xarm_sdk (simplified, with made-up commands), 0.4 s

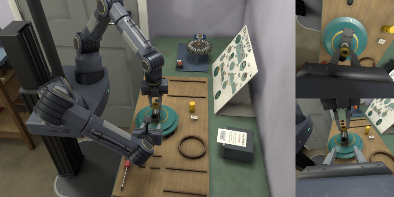R 454 -238 134, 1 91 -42, 100 -1 0, 52. L 454 -108 139, 0 0 -100, 99 16 0, 29. Base. Camera 605 -986 958, -15 74 -66, 99 15 -6
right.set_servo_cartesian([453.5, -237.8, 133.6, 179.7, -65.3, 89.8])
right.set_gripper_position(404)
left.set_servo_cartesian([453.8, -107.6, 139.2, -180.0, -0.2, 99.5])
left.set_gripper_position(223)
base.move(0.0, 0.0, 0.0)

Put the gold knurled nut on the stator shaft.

right.set_servo_cartesian([453.6, -237.9, 133.5, 179.8, -65.3, 89.7])
left.set_servo_cartesian([454.8, -108.0, 128.5, -180.0, -0.2, 99.4])
left.set_gripper_position(0)
base.move(0.0, -0.2, 0.0)
